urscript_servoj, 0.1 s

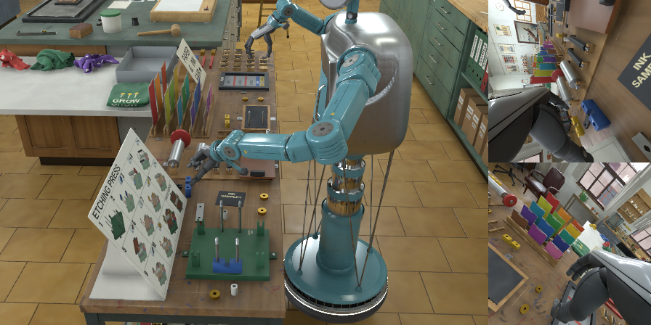R joints -19 61 46 136 67 -87 22, 352 -417 210, 0 0 -100, 100 0 0, 60, tips 15 10 124, 21 84 125, 4 85 125. L joints 57 67 -71 97 84 -21 -72, 561 319 79, 68 15 -72, -20 98 0, 62, tips 15 6 124, 15 -99 125, 6 -43 74. Torso joints 350. Base. Camera 353 1636 949, 3 -85 -53, -100 -3 0
servoj([-0.3313, 1.0601, 0.7949, 2.3698, 1.1684, -1.5181, 0.3910]) # right
rq_move(97) # right
set_thumb([0.015, 0.010, 0.124]) # right
set_index([0.021, 0.084, 0.125]) # right
set_middle([0.004, 0.085, 0.125]) # right
servoj([0.9898, 1.1633, -1.2393, 1.7012, 1.4669, -0.3614, -1.2500]) # left
rq_move(91) # left
set_thumb([0.015, 0.006, 0.124]) # left
set_index([0.015, -0.099, 0.125]) # left
set_middle([0.006, -0.043, 0.074]) # left
set_torso([0.350])
set_base([0.000, 0.000, 0.0000])

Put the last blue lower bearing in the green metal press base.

servoj([-0.3316, 1.0588, 0.7959, 2.3702, 1.1691, -1.5184, 0.3905]) # right
set_thumb([0.015, 0.009, 0.124]) # right
servoj([1.0116, 1.0718, -1.2125, 1.5873, 1.6638, -0.4319, -1.5032]) # left
set_thumb([0.015, 0.005, 0.124]) # left
set_base([0.000, 0.000, 0.0002])
